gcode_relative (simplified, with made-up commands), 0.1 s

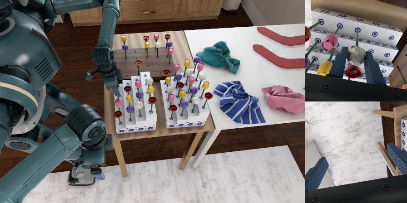R 315 -363 318, 0 0 -100, 0 100 0, 110. L 354 -12 174, 14 0 -99, -1 100 0, 31. Base. Camera 418 -599 945, 9 55 -83, 99 -11 3

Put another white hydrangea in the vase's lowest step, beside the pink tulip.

T2 G91 G1 X0.6 Y0.7 Z-1.7 A0.0 B0.0 C0.0 S21.4
